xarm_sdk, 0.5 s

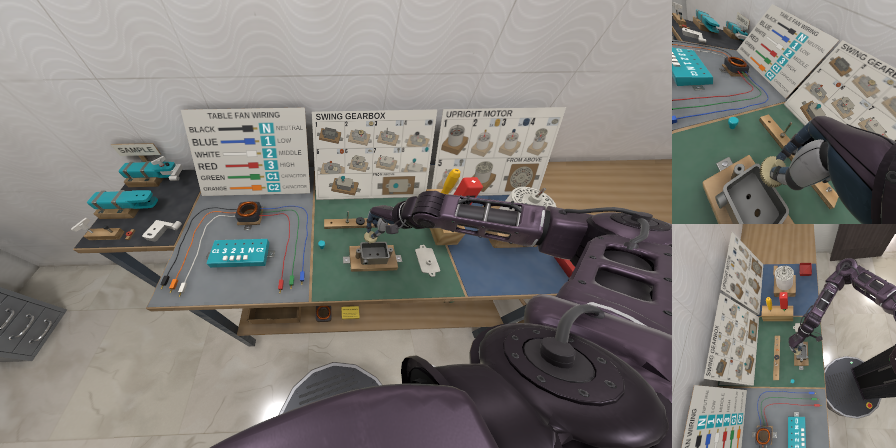R 449 -230 930, -4 25 -97, 99 17 1, 1, tips 12 29 105, 13 49 106, 6 37 58, -8 34 52, -18 33 46. Base. Head -17 52. Camera 122 -25 1448, 59 -18 -79, -29 -96 0
arm.set_servo_cartesian([449.2, -229.6, 930.2, 179.6, -14.8, 100.0])
arm.set_gripper_position(15)
arm.move_thumb(12.2, 29.1, 104.6)
arm.move_index(13.2, 49.4, 105.8)
arm.move_middle(5.6, 36.8, 57.6)
arm.move_ring(-8.3, 33.9, 51.7)
arm.move_little(-18.0, 33.4, 46.4)
base.move(0.0, 0.0, 0.0)
head.move(-17.0, 52.1)

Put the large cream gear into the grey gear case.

arm.set_servo_cartesian([417.5, -246.8, 897.4, 180.0, -15.1, 100.0])
arm.set_gripper_position(0)
arm.move_thumb(13.6, 35.3, 103.2)
arm.move_index(14.2, 42.9, 103.9)
arm.move_middle(5.5, 36.7, 57.4)
arm.move_ring(-8.4, 34.0, 51.6)
arm.move_little(-17.7, 33.4, 46.8)
base.move(-0.3, -0.1, 0.0)
